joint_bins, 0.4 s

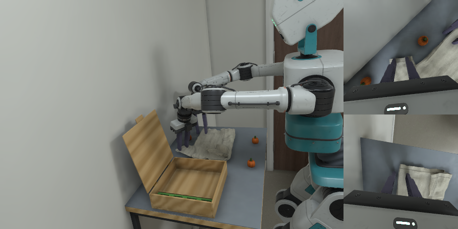R joints 85 19 -92 61 -91 87 130, 569 -134 15, -5 0 -100, -100 -6 5, 36. L joints 94 14 -111 67 -84 60 21, 610 54 17, 22 -14 -97, -52 -85 0, 33. Torso joints 307. Base. Camera 120 1075 609, 43 -83 -34, -90 -41 -14

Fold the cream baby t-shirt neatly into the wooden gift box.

127 127 128 127 129 128 127 56 127 128 128 127 127 127 127 48 128 128 128 128
